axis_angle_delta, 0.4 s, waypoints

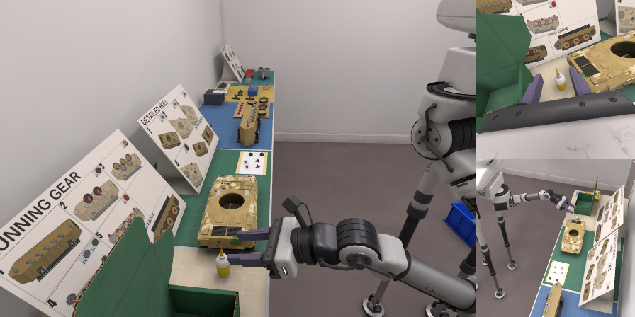R 707 222 105, 92 -20 -34, -21 -98 -1, 52. Camera 659 581 528, 10 -86 -50, -99 -9 -4

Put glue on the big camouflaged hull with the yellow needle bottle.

position: 3.8 -1.1 -6.6; rotation: -0.08 0.08 0.99 0.4
